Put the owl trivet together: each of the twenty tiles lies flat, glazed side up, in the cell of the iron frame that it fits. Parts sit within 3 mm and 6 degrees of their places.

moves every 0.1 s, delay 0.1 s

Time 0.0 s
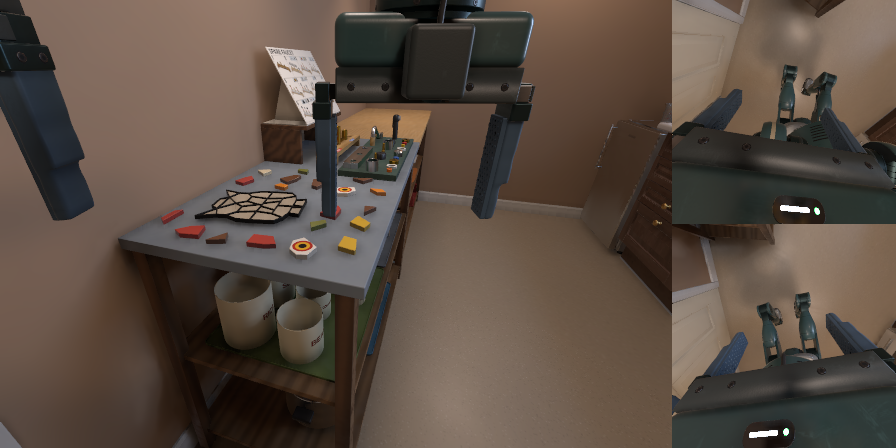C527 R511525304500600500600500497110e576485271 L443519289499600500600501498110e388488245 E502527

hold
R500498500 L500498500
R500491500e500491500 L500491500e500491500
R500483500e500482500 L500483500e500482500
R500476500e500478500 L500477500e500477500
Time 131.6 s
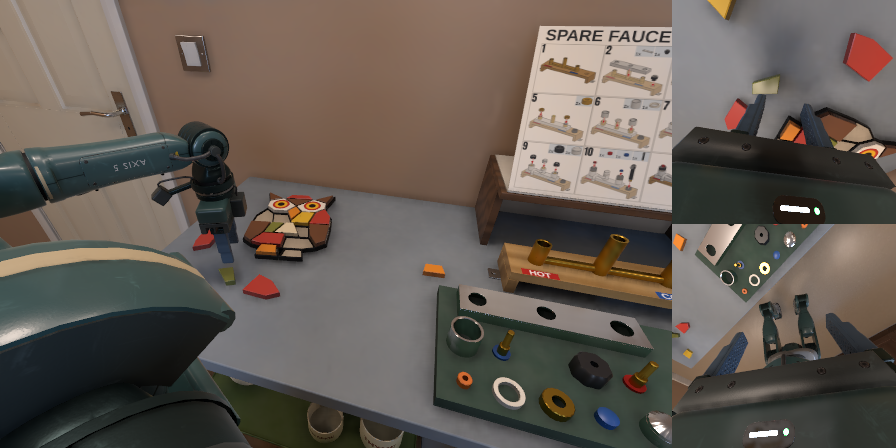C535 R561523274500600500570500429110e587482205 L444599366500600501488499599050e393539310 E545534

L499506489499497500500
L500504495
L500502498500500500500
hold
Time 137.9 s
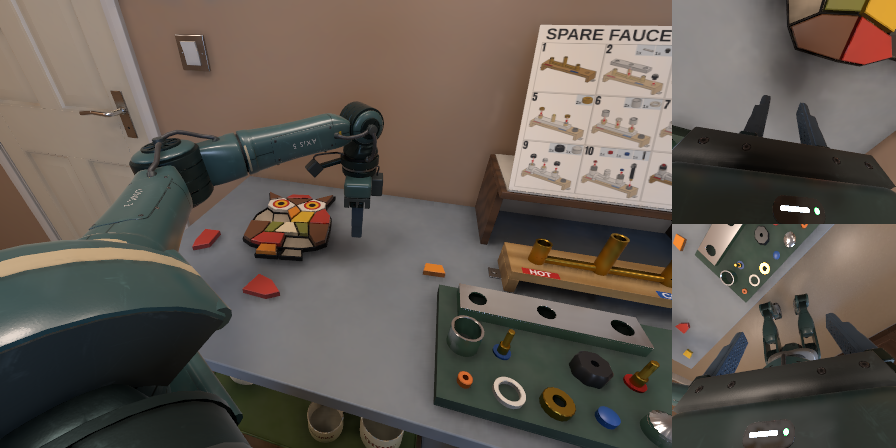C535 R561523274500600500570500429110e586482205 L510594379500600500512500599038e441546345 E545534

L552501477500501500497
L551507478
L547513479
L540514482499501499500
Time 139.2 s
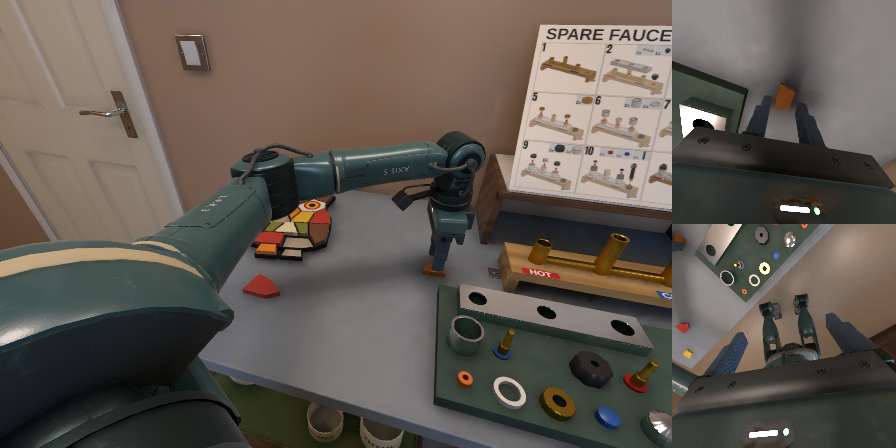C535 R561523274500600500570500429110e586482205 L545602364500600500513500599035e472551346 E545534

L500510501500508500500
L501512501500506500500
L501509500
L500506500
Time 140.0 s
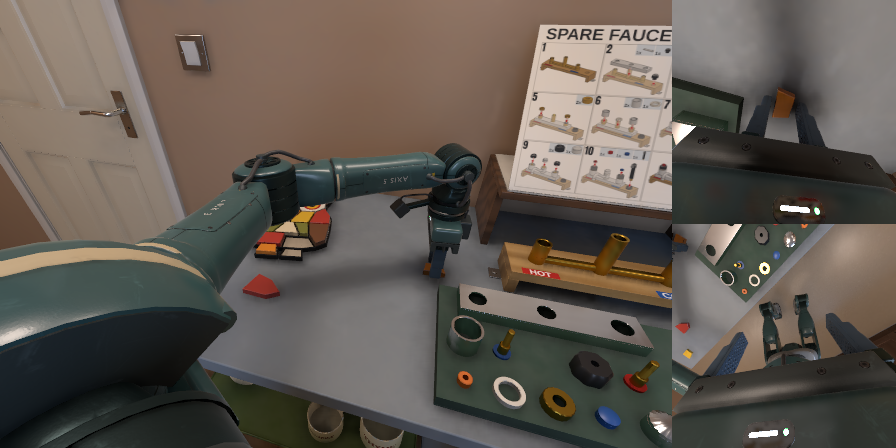C535 R561523274500600500570500429110e586482205 L545607364500600500521500598035e472553346 E545534

L500500500
hold
hold
hold
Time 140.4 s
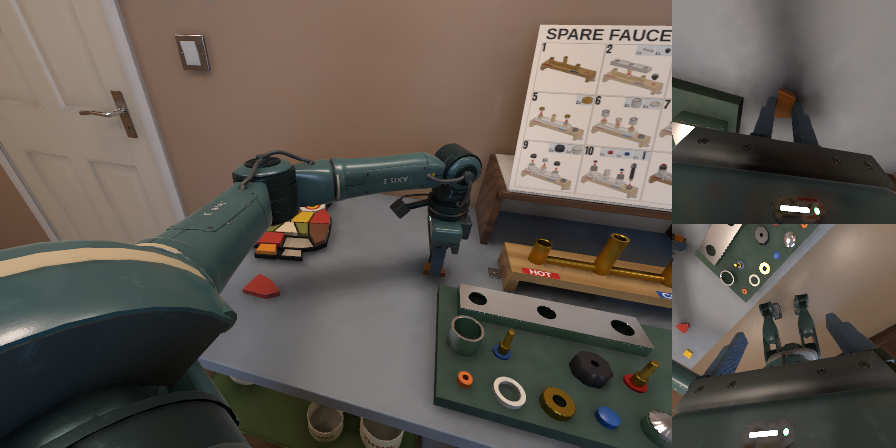C535 R561523274500600500570500429110e586482205 L545607364500600500521500598023e472553346 E545534

L500500500500500500495
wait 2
L500493500
L499486500
L490479502e490487503
L478476503
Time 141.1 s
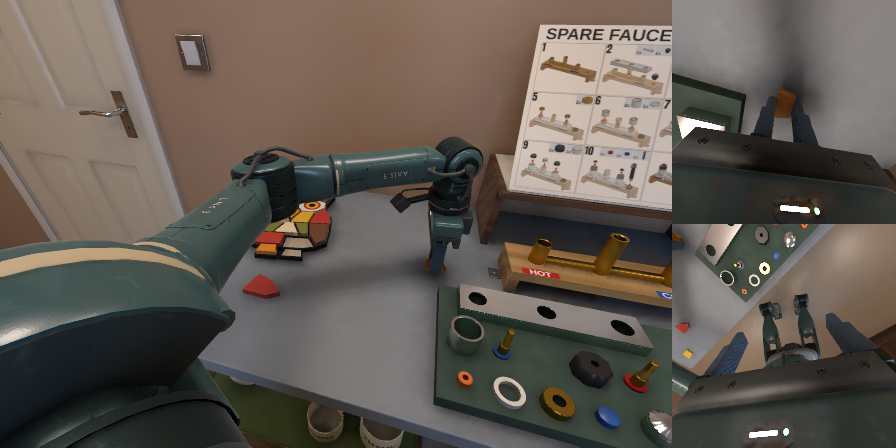C535 R561523274500600500570500429110e586482205 L545603364500600500521500598023e472552346 E545534

L464474505500498500500
L453476507
L447485509500498500500
L445495508500498501500
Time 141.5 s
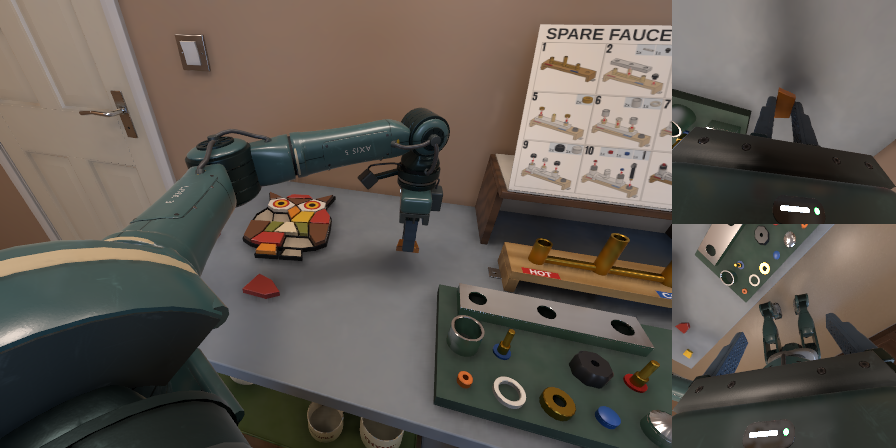C535 R561523274500600500570500429110e586482205 L528592367501600500519500598023e458546348 E545534

L444500508500497501500
L444500509
L444500509500498500500
L445501508500497500500
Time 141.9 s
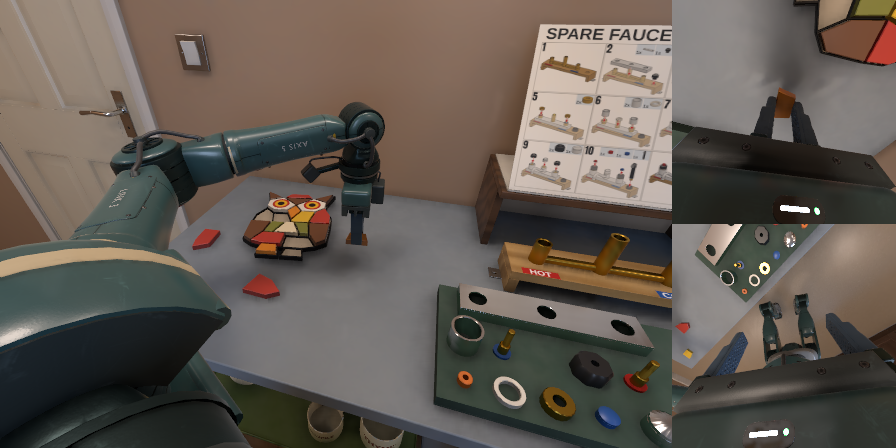C535 R561523274500600500570500429110e586482205 L504592370500600500515500599023e436545344 E545534

L447506508
L450510508500498501500
L458512507500498501500
L467511505500498500500
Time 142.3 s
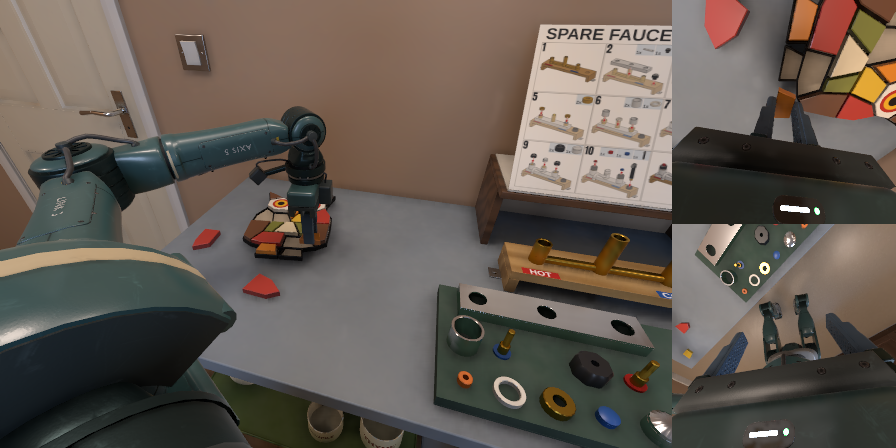C535 R561523274500600500570500429110e586482205 L481595374500600500512500599023e418544336 E545534

L478508503
L488506502
L495504501
hold
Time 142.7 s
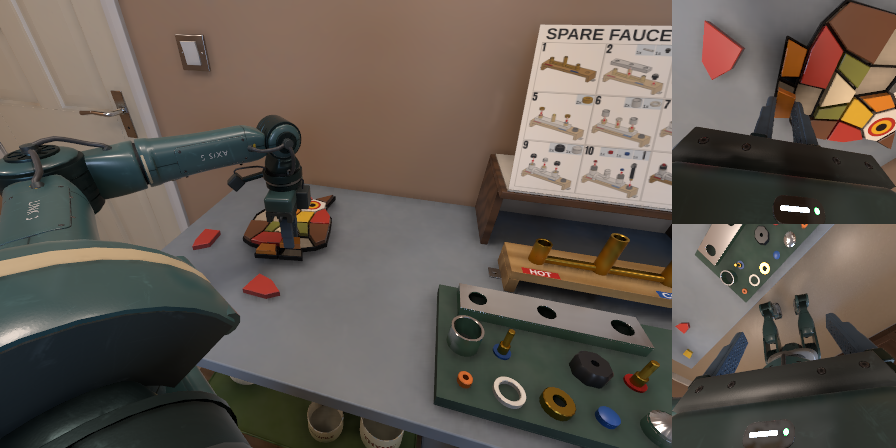C535 R561523274500600500570500429110e586482205 L473599375500600500510500599023e412543331 E545534

L500501500
hold
hold
hold
L500503500
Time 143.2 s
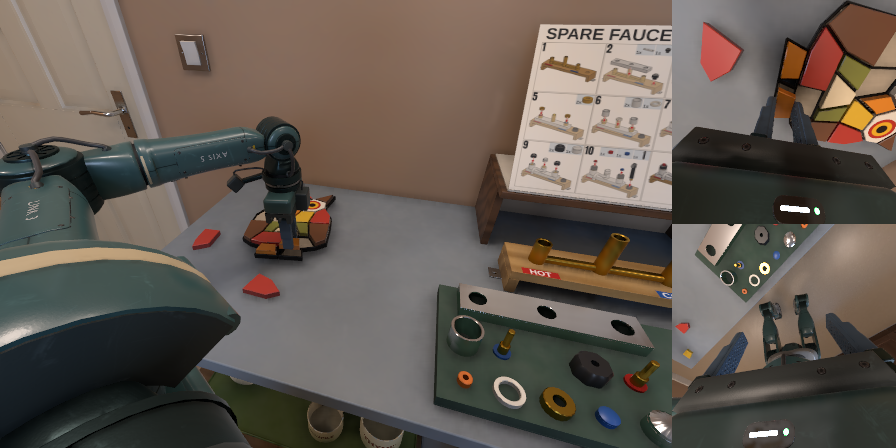C535 R561523274500600500570500429110e586482205 L473599375500600500510500599023e411543331 E545534

L500508499
L500511499
L499510500
L500507501
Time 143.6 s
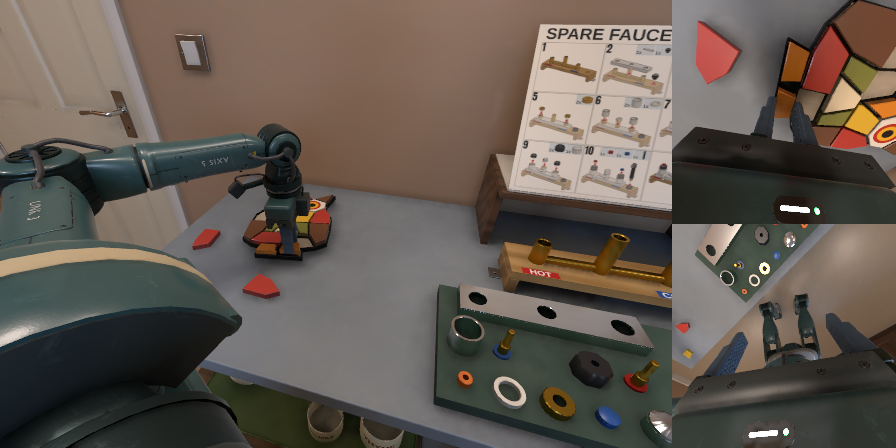C535 R561523274500600500570500429110e586482205 L473602375500600500510500599023e411544331 E545534

L500504500
L500503500
L500501500500500500510
L500502500500500500505
hold
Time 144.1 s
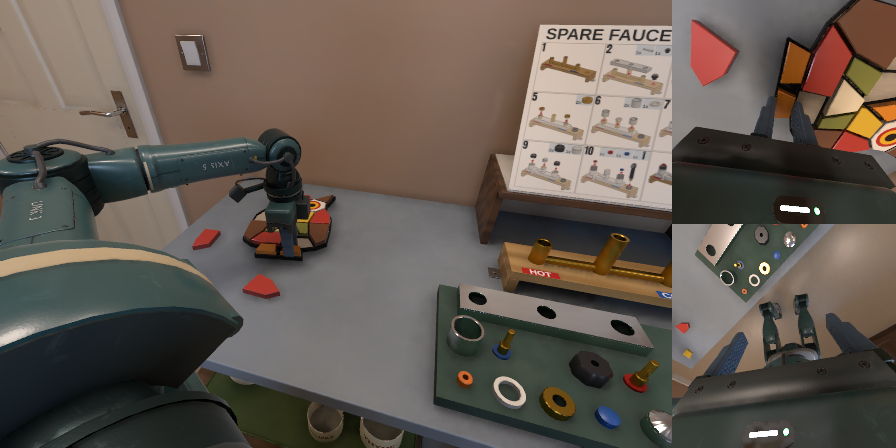C535 R561523274500600500570500429110e586482205 L473604375500600500510500599023e411544331 E545534

hold
hold
hold
hold
L500499500
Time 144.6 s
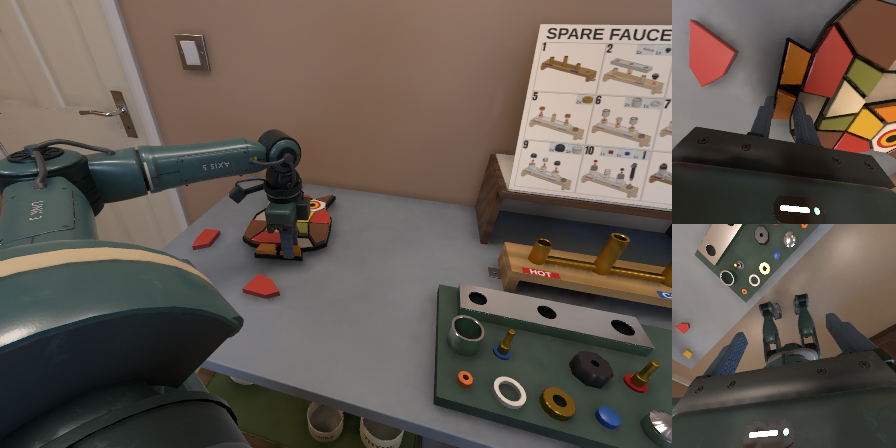C535 R561523274500600500570500429110e586482205 L473604375500600500510500599028e411544331 E545534

hold
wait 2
L500493500
L499487498500500500508
L496484490500502500500
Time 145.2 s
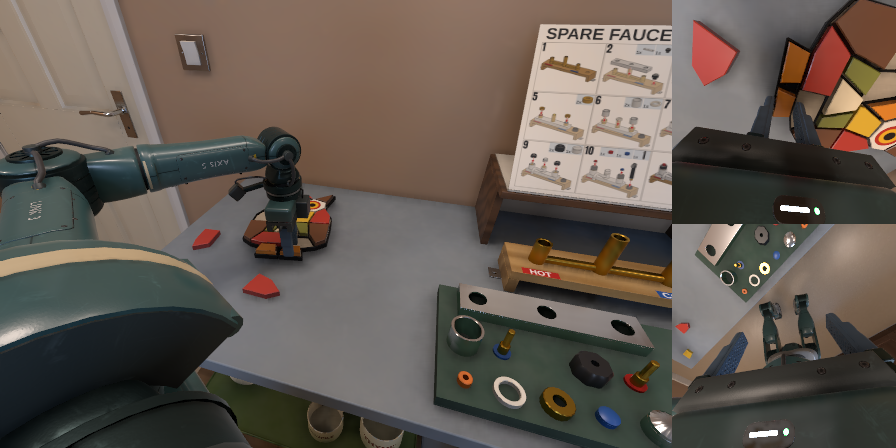C535 R561523274500600500570500429110e586482205 L473602375500600500510500599028e411544331 E545534

L492486480500505500516
L487492467500509501500
L483498459500511501509
L484504461500511500500
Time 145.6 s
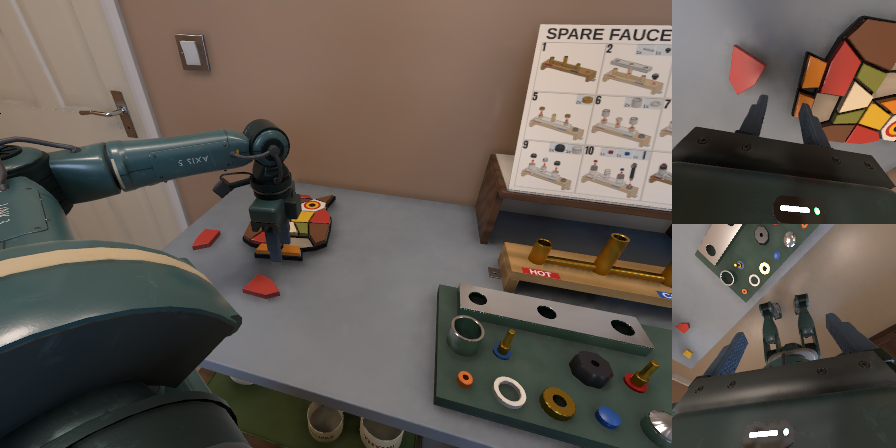C535 R561523274500600500570500429110e586482205 L468598364500600501520499598048e406541326 E545534

L488508469499509500500
L492509480499505500500e489498487
L495507488499503500500e495501493
L498504495
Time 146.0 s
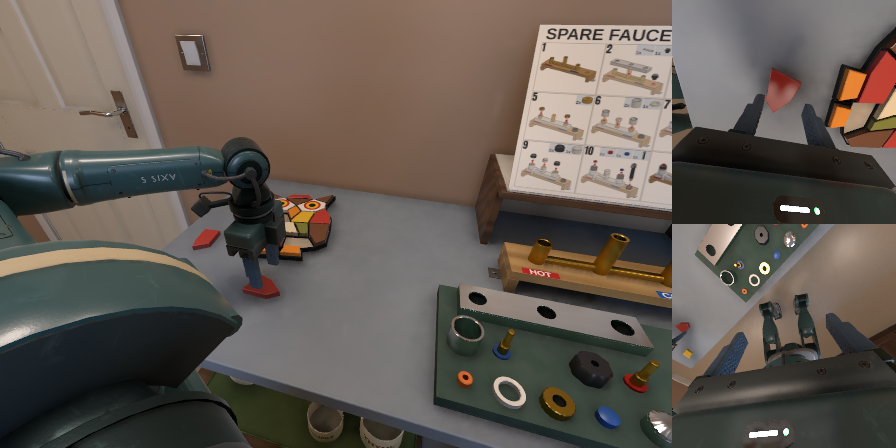C535 R561523274500600500570500429110e586482205 L464601352500600500531500595053e398539317 E545534

hold
L500501500
hold
hold
hold
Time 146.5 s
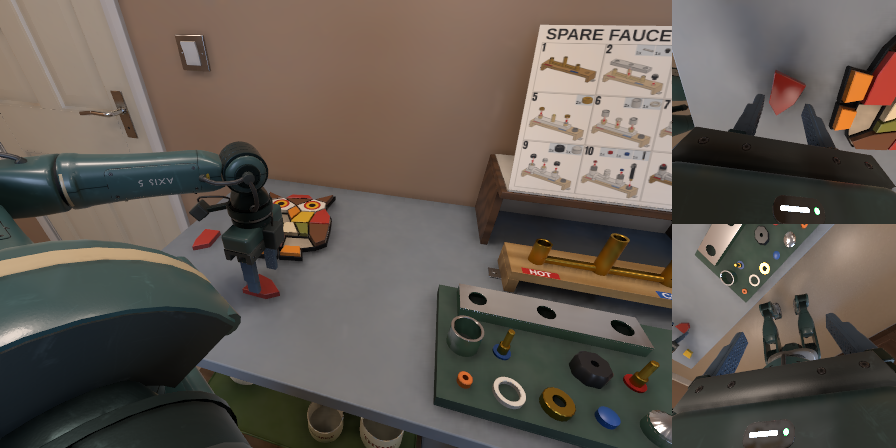C535 R561523274500600500570500429110e586482205 L463602352500600500531500595053e397539316 E545534

L500506500
L501512500
L501513500
L500510500
